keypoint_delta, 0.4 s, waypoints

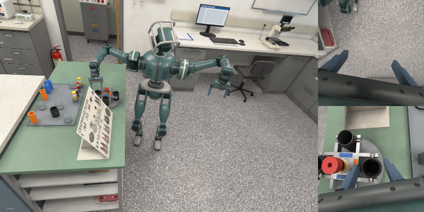R -395 935 1188, 18 85 -50, -94 0 -33, 61. L 536 749 1051, 0 100 0, 100 0 -9, 110. Base. Camera 1034, 9 65 75, 99 -13 0

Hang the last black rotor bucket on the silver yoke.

R460478464498497487486497496 L500500500 B500500500
